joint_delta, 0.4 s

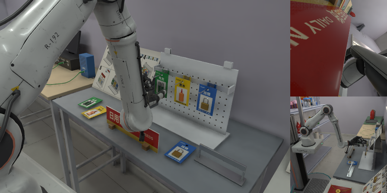R joints -2 45 121 -1 -94 -51, 743 115 156, 99 -12 -4, 12 99 7, 47, tips 21 32 177, 33 100 178, 9 100 177, -14 58 94, -30 56 85. Torso joints 561. Base. Camera -4 -363 542, 73 53 -43, 59 -81 1

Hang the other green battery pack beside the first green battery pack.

R491458556491525503504t500498500i500502500m500502500r500500500l500500500 B500500500
